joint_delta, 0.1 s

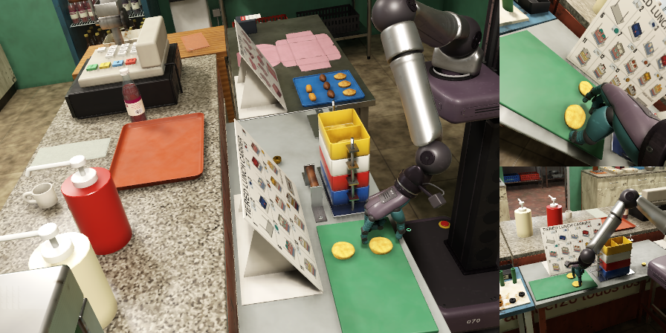R joints -36 63 36 91 84 -57 -54, 407 435 45, 0 0 -100, 100 0 0, 46, tips 15 5 125, 15 88 126, 6 44 74, -10 40 66, -21 39 59. Torso joints 757. Base. Camera 688 1254 872, 1 -83 -56, -99 7 -13

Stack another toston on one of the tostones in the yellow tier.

R499510496497491506509499t500501500i500500500m500500499r500500500l500500499 B500500500
